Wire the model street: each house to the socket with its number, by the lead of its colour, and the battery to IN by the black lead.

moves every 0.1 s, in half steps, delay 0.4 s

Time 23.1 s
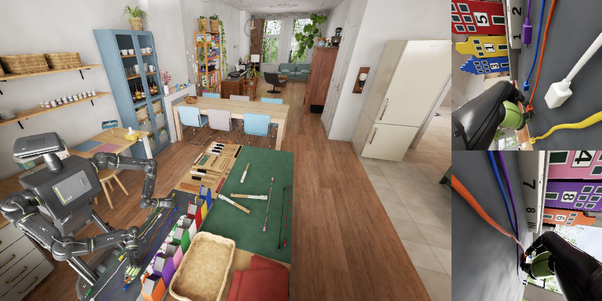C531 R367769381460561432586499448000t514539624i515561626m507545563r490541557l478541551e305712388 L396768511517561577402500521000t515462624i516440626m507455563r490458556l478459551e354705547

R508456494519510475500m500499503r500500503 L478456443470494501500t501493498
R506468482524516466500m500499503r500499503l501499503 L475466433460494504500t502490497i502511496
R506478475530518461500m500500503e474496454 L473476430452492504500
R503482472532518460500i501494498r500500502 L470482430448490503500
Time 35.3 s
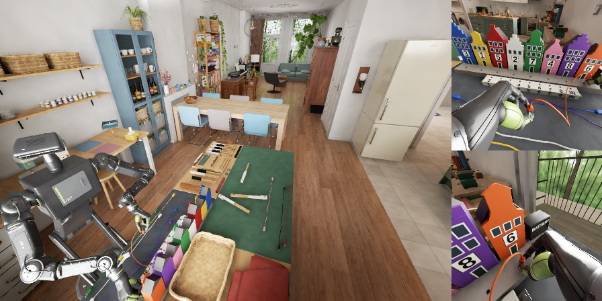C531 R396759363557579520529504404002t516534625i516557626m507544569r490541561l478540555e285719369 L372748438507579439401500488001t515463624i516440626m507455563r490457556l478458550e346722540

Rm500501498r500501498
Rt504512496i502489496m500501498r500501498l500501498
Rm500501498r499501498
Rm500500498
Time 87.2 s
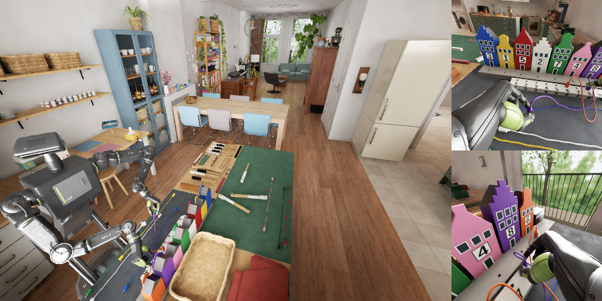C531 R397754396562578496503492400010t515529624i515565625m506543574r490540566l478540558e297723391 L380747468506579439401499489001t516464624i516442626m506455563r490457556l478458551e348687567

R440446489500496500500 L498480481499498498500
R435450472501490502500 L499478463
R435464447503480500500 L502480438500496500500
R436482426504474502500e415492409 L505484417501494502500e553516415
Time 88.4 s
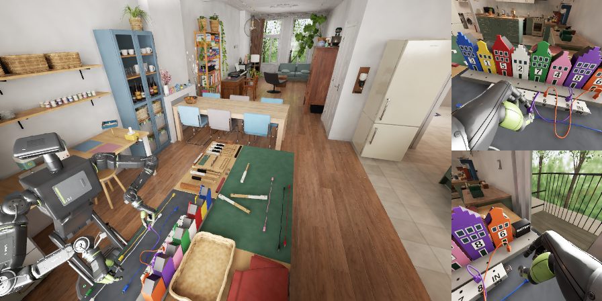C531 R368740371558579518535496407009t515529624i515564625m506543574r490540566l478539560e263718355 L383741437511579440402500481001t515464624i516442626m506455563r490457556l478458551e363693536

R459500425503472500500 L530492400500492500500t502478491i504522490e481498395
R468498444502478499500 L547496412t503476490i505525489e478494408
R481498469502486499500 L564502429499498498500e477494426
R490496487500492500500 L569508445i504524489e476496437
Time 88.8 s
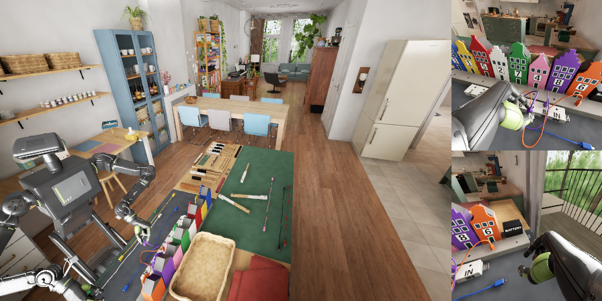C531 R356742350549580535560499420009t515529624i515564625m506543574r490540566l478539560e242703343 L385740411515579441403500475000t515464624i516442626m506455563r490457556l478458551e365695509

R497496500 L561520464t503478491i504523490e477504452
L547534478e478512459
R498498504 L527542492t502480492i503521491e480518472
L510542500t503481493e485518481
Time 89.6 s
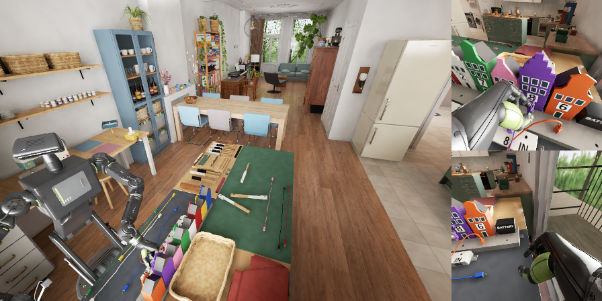C531 R349742336542579545573500431009t515529624i515564625m506543574r490540566l478539560e236695341 L405747385517579442404500472000t514463623i520442626m506455563r490457556l478458551e356696480

L500498503t500492498i501509497m500500501
hold
Lr500500501
Ll500501501
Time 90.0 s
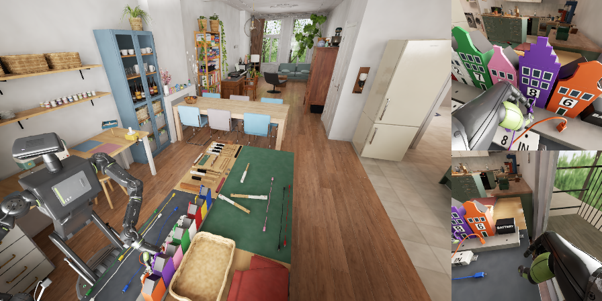C531 R349742336542579545573500431009t515529624i515564625m506543574r490540566l478539560e235694341 L405752385517579441404500472002t515465624i516442626m506455562r490457556l478458551e355699479

Lt501492498m500501501
hold
Li501508498
Lm500500501r500500501
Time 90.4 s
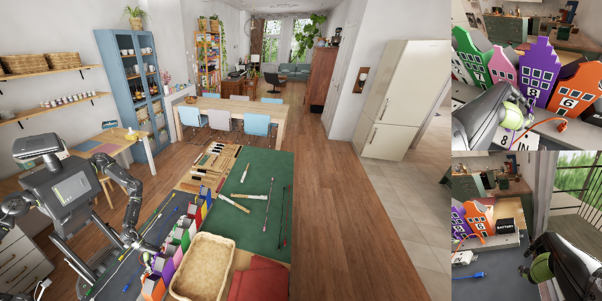C531 R349742336542579545573500431009t515529624i515564625m506543574r490540566l478539560e235694341 L405752385518579442404500471002t515466624i516442626m506455563r490457556l478458551e355699479

R499496506 L499496506
R501496507 L501496507t501493498l501500501
Li501507498m500500501r500501501
Lt501494499i501506498m500500502r500501502l501501502
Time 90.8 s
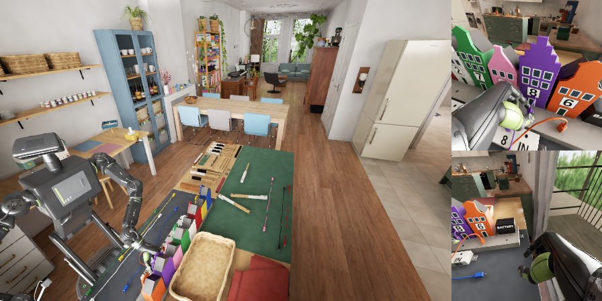C531 R349742336542579545573500431009t515529624i515564625m506543574r490540566l478539560e236694341 L405752385518579442404500471002t515466625i516442626m507456564r490457557l478459552e355699479

Lm500500503
hold
L498500504t501490497i502510497l500500501
L498502504498500497500t501485495i502515495m500500499r499500499l500499499
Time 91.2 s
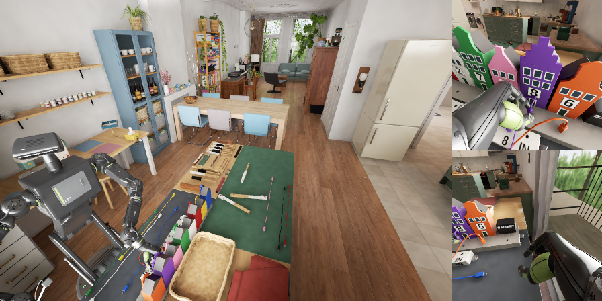C531 R349742336542579545573500431009t515529624i515564625m506543574r490540566l478539560e236695341 L406752385518579442404500471002t515466625i516442626m507456565r490457558l478459552e355699479

L499506506m500500497r499499498
L499506506498500497500t502485495i503515494r500499497l500499498
L499504506498500497500t502485495m500500497
hold
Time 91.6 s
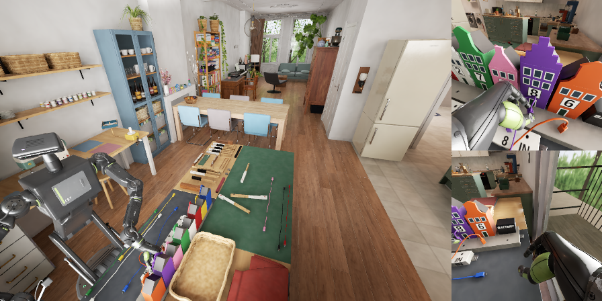C531 R349742336542579545573500431009t515529624i515564625m506543574r490540566l478539560e236695341 L405752385518579442404500471002t515466625i516442626m507456568r490458559l479460554e355699479

hold
L498498501
hold
hold
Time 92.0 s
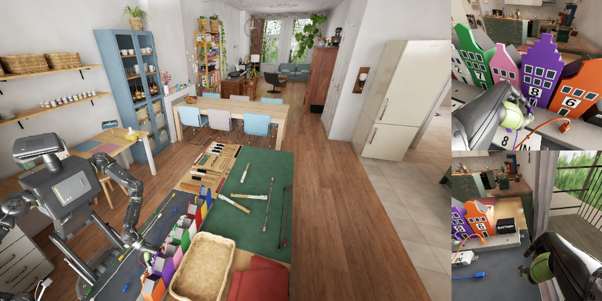C531 R349742336542579545573500431009t515529624i515564625m506543574r490540566l478539560e236695341 L406754386520578440404502471001t515465625i517443626m507455564r490457557l478459552e355700480

hold
L498500504498500504500
L500500503498500507500
L500502503
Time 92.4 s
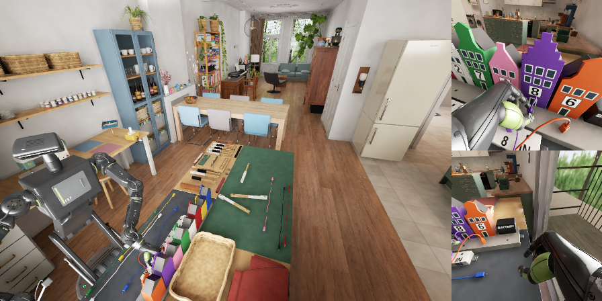C531 R349742336542579545573500431009t515529624i515564625m506543574r490540566l478539560e236695341 L406754385520578440404502471001t515465625i517443626m507456563r490457557l478459552e355700480

L498504501
L497506502
L498508504
L498510504t502484495i502516494m500499499l500500499
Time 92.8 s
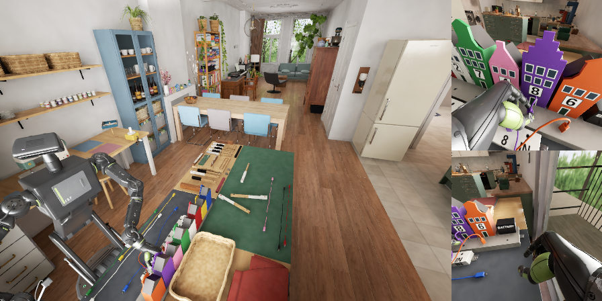C531 R349742336542579545573500431009t515529624i515564625m506543574r490540566l478539560e236695341 L406754385517578440404499471001t515465625i517443626m507456563r490457557l478459552e355701480

R500498503 L497510502t502482494i502519493
L497510502t502479492i503521491
Lt502476491i504524490
Lt503474489i505526488
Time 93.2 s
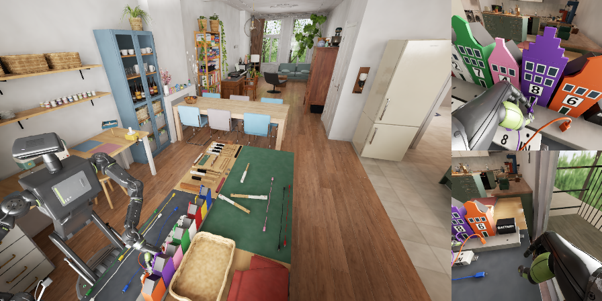C531 R349742336542579545573500431009t515529624i515564625m506543574r490540566l478539560e236695341 L406756386517578439404499471001t515465625i517443626m507455563r490457556l478459552e354701480

Lt503471487i506528486
hold
hold
L495510504t503471487i506529485
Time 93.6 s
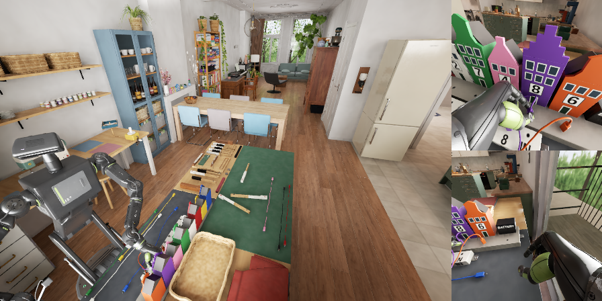C531 R349742336542579545573500431009t515529624i515564625m506543574r490540566l478539560e236695341 L406756386518577439404499471001t515465625i516443626m507455562r490457556l478459551e354702480

L495514504
L495520504
L495522504r499500500
hold
hold
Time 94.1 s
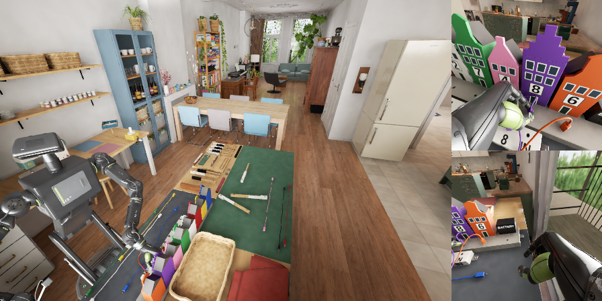C531 R349742336542579545573500431009t515529624i515564625m506543574r490540566l478539560e236695341 L406756386518577439404499471001t515464624i516443626m507455562r490457556l478459551e354702480

L496506501
L496498501
L497498500
hold
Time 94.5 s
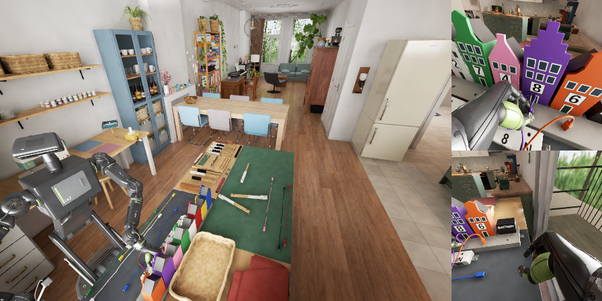C531 R349742336542579545573500431009t515529624i515564625m506543574r490540566l478539560e236695341 L406758386518577439404499471001t516465624i516443626m507455562r490457556l478459551e354703480

hold
Rt500499500i500501500 Li506529486
Lt503479492i504521491m500501503r500500502l501500501
Lt501494497i501505497m500500505r500501504l501502505
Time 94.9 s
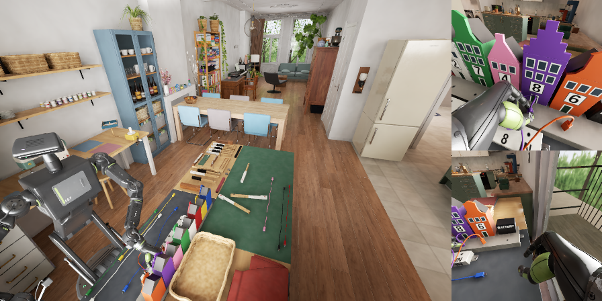C531 R349742336542579545573500431009t515529624i515564625m506543574r490540566l478539560e236695341 L406758386517578440404499471001t515465624i516443626m507455562r489457556l478459551e354702480

Lt500506500i499493500m500501509r501504507l501502507
Lt500507500i499492500m500501505r500503508l501502506
L497498502t500507500i499492500m499500503r500501507
Lt501504500i500496500m499500502r500500507l500500502
Lt501501500i500499500
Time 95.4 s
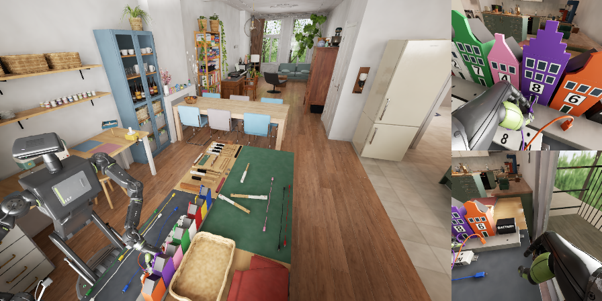C531 R349742336542579545573500431011t515528624i515565625m506543574r490540566l478539560e236695341 L406757386517578440404499471002t515465624i516442625m507455566r490457558l478460554e354702480

Lm500500502
L497498502t500499500i500501500m500500502
L497494505
L497486512
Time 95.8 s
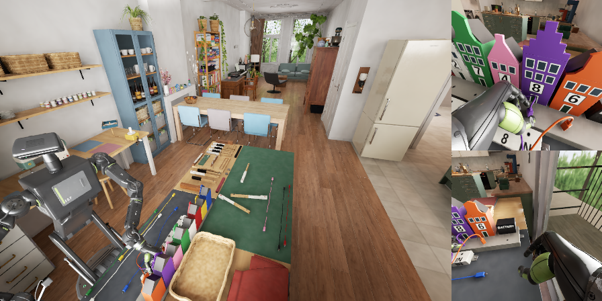C531 R349742336542579545573500431011t515528624i515565625m506543574r490540566l478539560e236695341 L405757386517578440404499471012t515472624i515434625m506456572r490460566l479461559e354702480

L495474522e519486524
R498492504 L490458536500500500500r500501500e529478540
R498486504498500501500 L488444550r500501499e533478555
R498482504494498505500 L484442561507504499500r500500498e533472558
R497482502486498508500 L484446564516508498500e529464553
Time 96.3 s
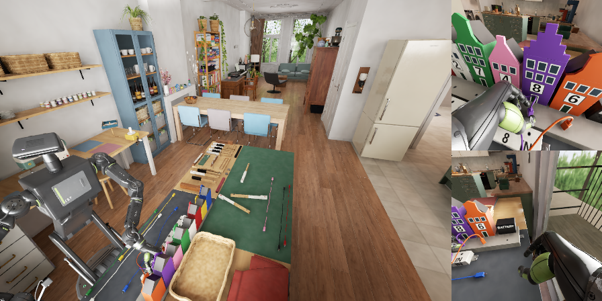C531 R349742336542579545573500431011t515528624i515565625m506543574r490540566l478539560e236695341 L405756386517578440404499471011t515472624i515435625m506456574r490460568l478461559e355702481

R497486502478496515500 L486460562528512493500e524460540
R497490502471494521500 L486474560538518493500
R497494502463492527500 L487484554547522491500
R497496502458492528500 L487492551551524490500
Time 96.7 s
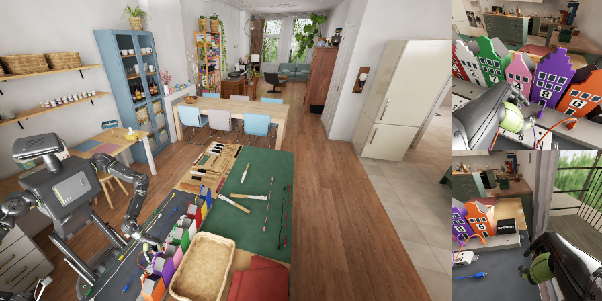C531 R349740336541580543573500432011t515528624i515565625m506543574r490540566l478539560e236694340 L402746396517579441404500472011t515472624i515435625m506456574r490460567l479461559e362697493

R497498502457492529500 L487496551553524489500
R497500505458492531500 L487496551553524489500e505462493
R497500505458492531500 L486498550553524489500e503462488
R497500505457492529500 L486498550553522489500
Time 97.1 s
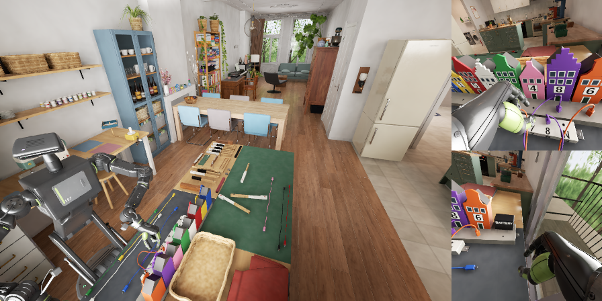C531 R348739336527593526576496436011t515528624i515565625m506543574r490540566l478539560e239693340 L399741409515591462402510485011t515472624i515435625m506456574r490460567l479461559e366688500

R495502504457492529500 L486500550554522491500
R495502504457492529500 L484502551554524491500
R497502505458492528500 L484502551551524490500
R497504505460492529500 L484502551551524490500e498476484
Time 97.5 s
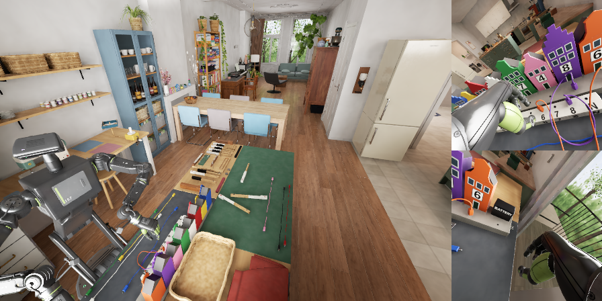C531 R347740335505600496581494442011t515528624i515565625m506543574r490540566l478539560e248693340 L397740421518598497402518509011t515472624i515435625m506456574r490460567l479461559e367680500

R495504504458492531500 L485502552553524489500e498472484
R495504504457492529500e541502511 L485502552553522489500
R494504505461492525500 L486504547547520491500
R495504504469494522500 L488502540538516493500
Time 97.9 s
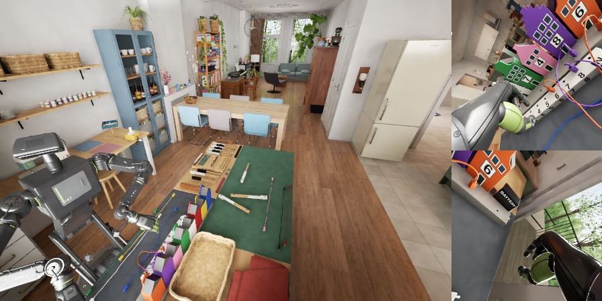C531 R345741333486592464586493450011t515528624i515565625m506543574r490540566l478539560e257695342 L394741432527591531407517533011t515472624i515435625m506456574r490460567l479461559e367676499

R497504502478496517500 L491502530529512495500
R497502502486498511500 L492500519519508498500
L496498511509504498500
R497498502497500500500
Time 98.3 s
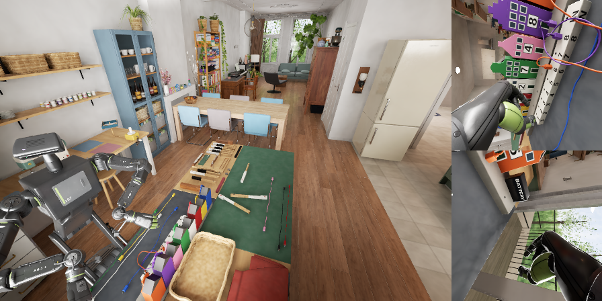C531 R344741333472573437590497457011t515528624i515565625m506543574r490540566l478539560e265695344 L391741444540572557415507552011t515472624i515435625m506456574r490460567l479461559e367671496

hold
hold
hold
hold
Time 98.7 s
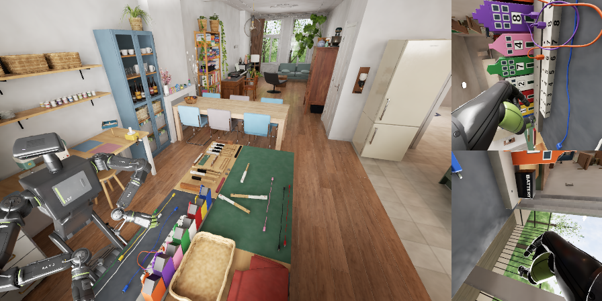C531 R343742332468562429591500459011t515528624i515565625m506543574r490540566l478539560e268696345 L390741448546561564419500558011t515472624i515435625m506456574r490460567l479461559e366670495

L500500503
L498502501
hold
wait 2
B500504502
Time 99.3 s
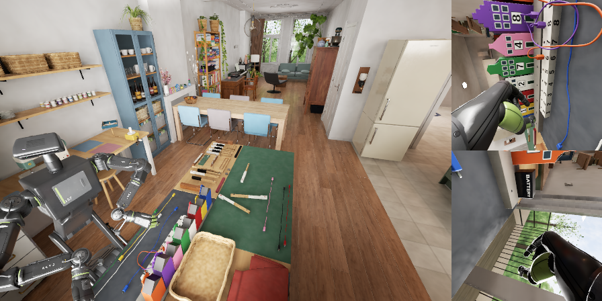C531 R343742332468562428591500459011t515528624i515565625m506543574r490540566l478539560e268697345 L390741448546561564419500558011t515472624i515435625m506456574r490460567l479461559e366670495

B500516509
B499531517
B498544524
B498552528
R502494509 B498552529
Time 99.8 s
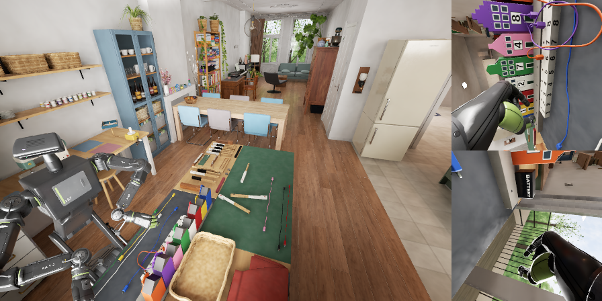C531 R343742332468562428591500459011t515528624i515565625m506543574r490540566l478539560e269697346 L390741448546561564419500558011t515472624i515435625m506456574r490460567l479461559e366670495

B498545525
B499532518
B499516509
hold
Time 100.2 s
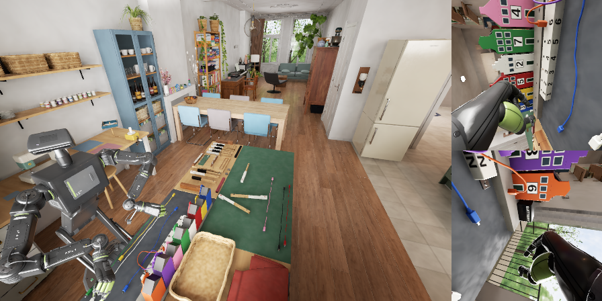C531 R359742355473562426594500465011t515528624i515565625m506543574r490540566l478539560e284697363 L398741474542561567415500553011t515472624i515435625m506456574r490460567l479461559e371670519

L495496491
hold
hold
hold
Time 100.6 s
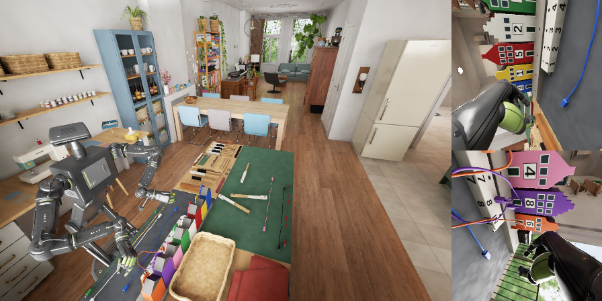C531 R372741376477561424596500470011t515528624i515565625m506543574r490540566l478539560e295697378 L404741496538562569412500548011t515472624i515435625m506456574r490460567l479461559e374670538

hold
hold
hold
hold
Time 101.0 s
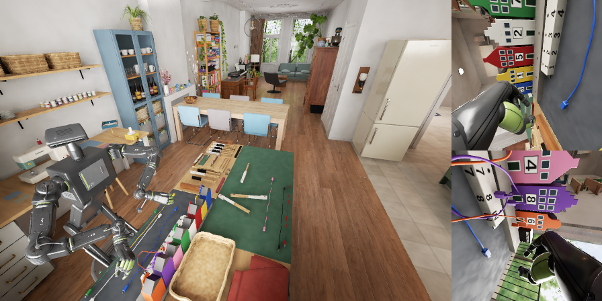C531 R370742373477562425595500470011t515528624i515565625m506543574r490540566l478539560e295697377 L403741493538561570412500548011t515472624i515435625m506456574r490460567l479461559e374670538

R498506501 L498508501
R500518503 L500520503
R500536503 L499536506
R500548500 L501548504
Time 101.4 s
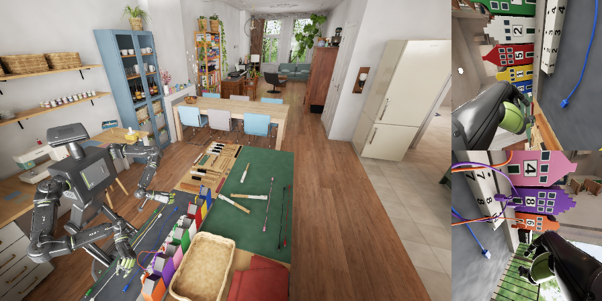C531 R371742374477562425596500470011t515528624i515565625m506543574r490540566l478539560e295697378 L403741495538561569412500548011t515472624i515435625m506456574r490460567l479461559e374670538

R500556500 L500556503
R499554498 L498554501e496552501
R498540501 L497540502498500501500e495548504
R498524504500498500500 L498526504e497526502
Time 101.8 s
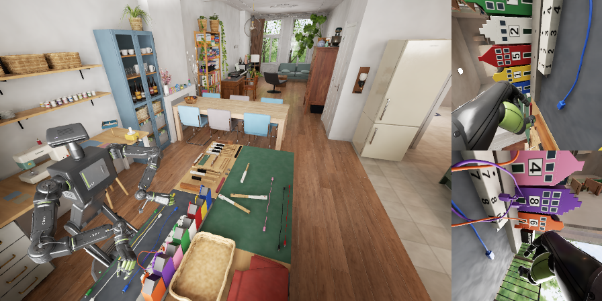C531 R371747374477562425595500470011t515528624i515565625m506543574r490540566l478539560e295699378 L403745495538561569412500548011t515472624i515435625m506456574r490460567l479461559e374673537

R498510504 L500510503
hold
hold
R498496501
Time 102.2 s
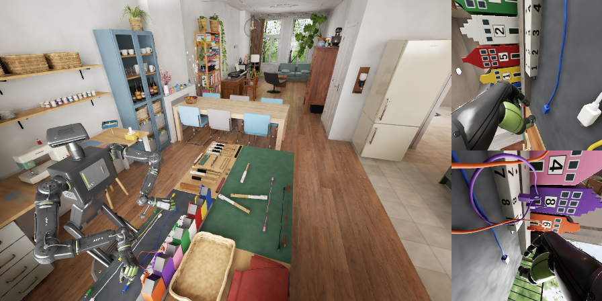C531 R371758373477562425595500470011t515528624i515565625m506543574r490540566l478539560e295703381 L403757495537561570412500548011t515472624i515435625m506456574r490460567l479461559e373683537

L500498503
hold
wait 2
R497506502 L501506507
R496518501 L503516510
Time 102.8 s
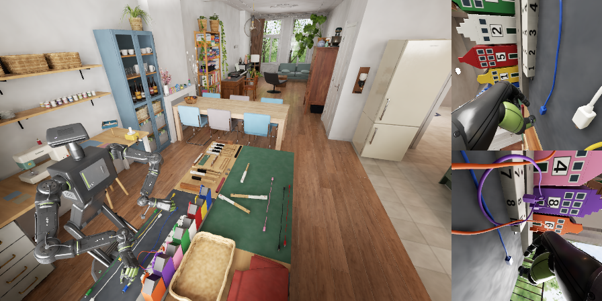C531 R371760373477562425596500471011t515528624i515565625m506543574r490540566l478539560e295704381 L403758495538562569412500548011t515472624i515435625m506456574r490460567l479461559e373684537

R494530502 L504528512500498500500
R495534504 L504532512
R495530504 L502532509500498500500
R497522502 L502524506
R497512502 L500518503e494526505
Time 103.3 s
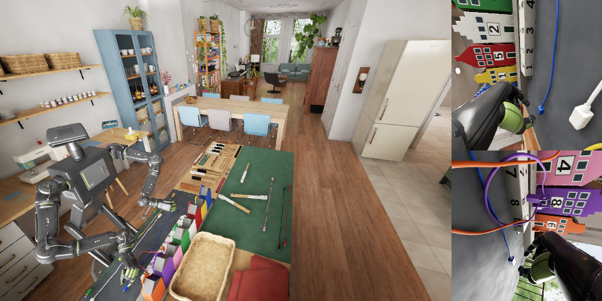C531 R370763373477562425596500471011t515528624i515565625m506543574r490540566l478539560e295705381 L404761496537562569412500548011t515472624i515435625m506456574r490460567l479461559e373685537

R500506503 L498510501e495524509
R500502503
L498504504
hold
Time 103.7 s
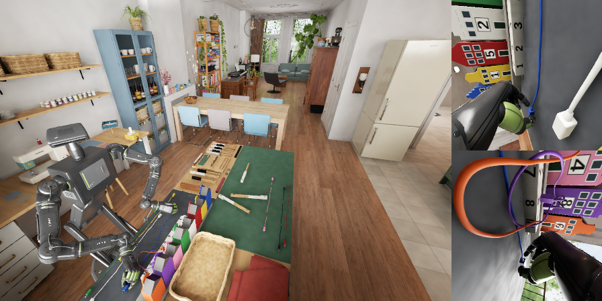C531 R370769373477562425596500471011t515528624i515565625m506543574r490540566l478539560e295708383 L405767497536561570411500546011t515472624i515435625m506456574r490460567l478461559e372690537

Rt502500500
hold
Lt501501501
hold
Rt503500500
Rt502505500i500496500 Lt501495500i500505500
Lt501494500
Rt501505500i500495500 Lt501493500i501506500
Rt501505500i501494500 Lt501496499
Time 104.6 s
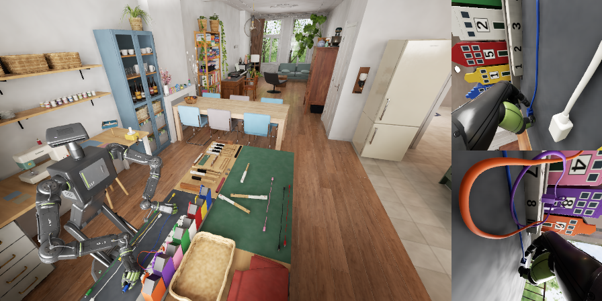C531 R370769373477562425596500471011t514528624i515565625m506543574r490540566l478539560e295708384 L404768497537561570411500546011t514472625i515435625m506456574r490460567l479461559e371693538

Ri501493500 Lt501489496i502513496m500500499r500500498l500500499
Rt501501500i501496499 Lt502480492i504523491m500500497r500500497l501500497
Rt502511497i503485495m500500499r500500498l501500499 L497504505t503475489i505529487r500500497
Rt502519493i504477491m500500497r500500497l501500497 Lm500500497r500500497l501499497
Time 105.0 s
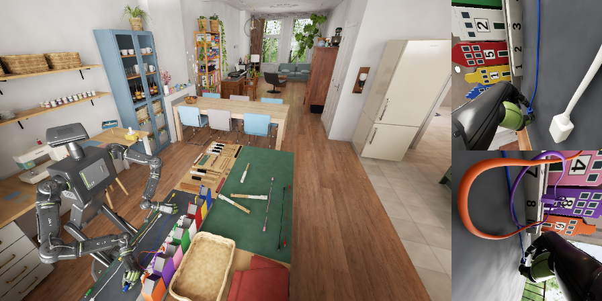C531 R370769373477562425596500471006t514532624i515563626m506543574r490540566l478539560e295708384 L405768497537561570411500547005t514466625i515437626m506456574r490460567l479461559e371693538

Rt503525490i505473489r500500497 Lt503478491i505528488m500500497r500500497
Rt503525489i505473488m500500497r500500497l501500497 Lm500500497r500500497l500500498
Rm500500497r500500497 Lm500500497r500500497l500500498
Rt503523491i505475489m500500497r500500497l501501498
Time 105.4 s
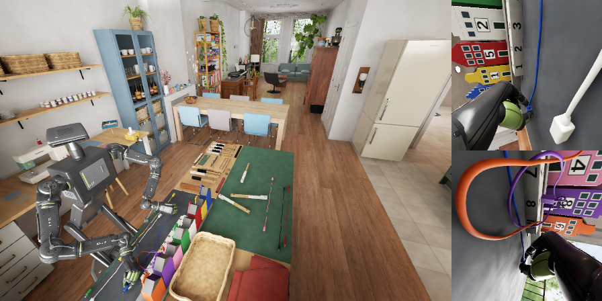C531 R370769373478562425596499471001t515536624i516559626m506544574r490540565l479539559e295708384 L405768497537561570411501546000t515461623i516439626m506456571r490460564l479461556e371693538

Rt503520492i504477490m500500497r500500497l500500498 Lm500500497r500499497l500499498
Rt503518493i504479491m500500497l500500498
Rt502516495i503482493m500500497r500501497l500500498 Lm500500497l500499498
Rt502514495i501483493m500500497l500501498 Lm500500497r499499498
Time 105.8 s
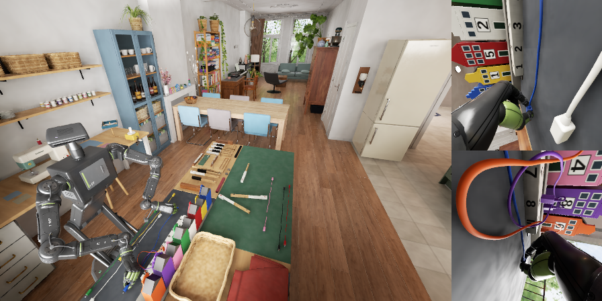C531 R370769373478562425596499471000t514537624i516559626m506544569r490540562l479539556e295708384 L405768497537561570411501546000t515461623i516439626m506456568r490460560l479460554e371693538

Rt502513495i501484494m500500497r500501498 L495504504
R495492504t503513496i503486495m500501498r500501499l500501499 L495494504
R494480505m500501498r500501499l500501499 L492482503t504478491i505527488r500498499l500499500
R489462506i502486495l500501499e497480487 L488464504
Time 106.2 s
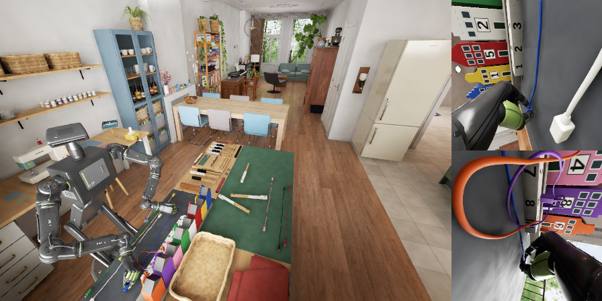C531 R370769373478562425596499471000t514536624i516559626m506544566r490540558l479539553e295708383 L405768497537561570411501547000t515461623i516439626m506455564r490459557l478459552e371693538

R480450511t502509497i501491497r499501499l500501499 L481450505t503485494i503519493m500499500
R459448519t501507498i500493498r499502499l500501500 L467448510t502492497i502511496
R443454527m500500501r500501500 L453454514
R430468535502502499500i501491497l501500501 L442468520497500500500t502489497i502513496
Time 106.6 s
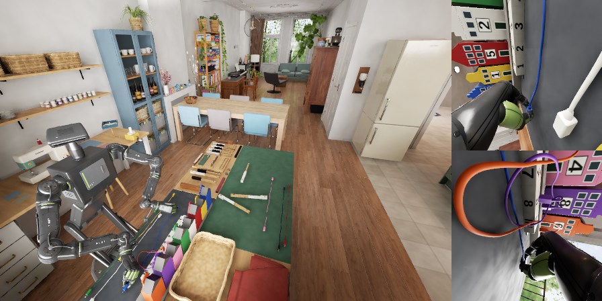C531 R369767374477562425596500471001t515536624i517558626m506545563r490541557l478541551e295708383 L404766497537561570411500547000t515462624i516440626m506456563r490458556l478458551e371692538

R430480540503504495500t502509497i502490496 L440480524493498501500t502485495i503516495e504492518
R449486548508510488500t502511497i502489496 L451486526485494504500t502482493i503518493
R479486555516514482500t502513496i502487496e505508506 L470486526477492506500t502480492i503521491
R516486562523518474500t502519493i503482493e526514517 L490488526468488508500t502483493i502518492
